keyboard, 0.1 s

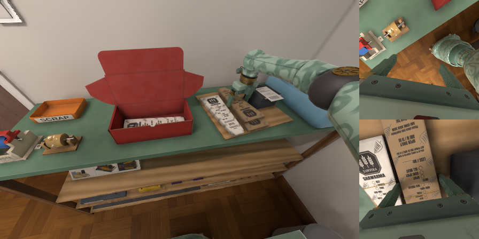R 306 411 525, 0 100 1, 94 0 35, 98. L -412 218 157, 8 100 5, 82 -3 -57, 110. Base. Head -10 46. Camera 448, 0 72 70, 100 0 0

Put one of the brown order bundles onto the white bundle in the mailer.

R> x40
